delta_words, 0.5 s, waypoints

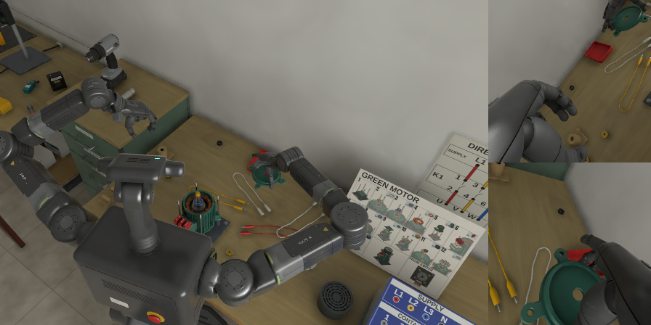R 127 1060 874, -12 99 -4, -28 1 96, 96, tips -1 -7 121, 26 138 103, 5 109 126, -13 108 121, -37 120 88. L -295 874 894, 0 100 1, -81 0 -58, 42, tips 15 -18 124, 24 -75 125, 6 -76 126, -10 -40 66, -21 -39 59. Base. Camera 1225, 4 75 66, 100 -5 0

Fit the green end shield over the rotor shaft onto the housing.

R left 80 up 42 near 49 ccw 14 tipleft 1t499522503i500499500m500483502r501485503 L right 0 open 1t500501500i500501500r500500500l500500500
